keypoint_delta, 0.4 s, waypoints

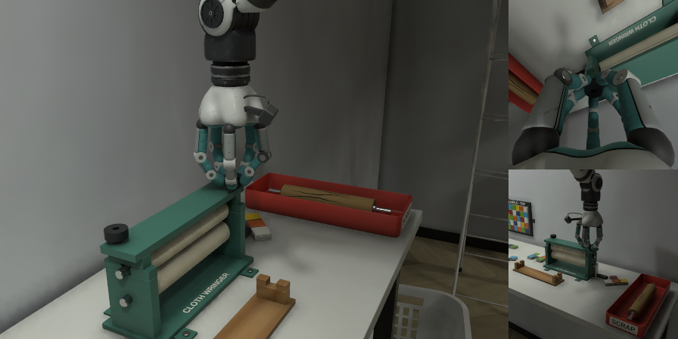R -36 256 735, 0 100 0, -94 0 33, 23, tips 0 -19 145, 19 -6 145, 11 16 145, -12 16 145, -18 -5 145. Camera 409, 0 32 95, 100 0 0

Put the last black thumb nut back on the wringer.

R500500501470500488529500511t500512494i483507490m490486491r511483489l519503489
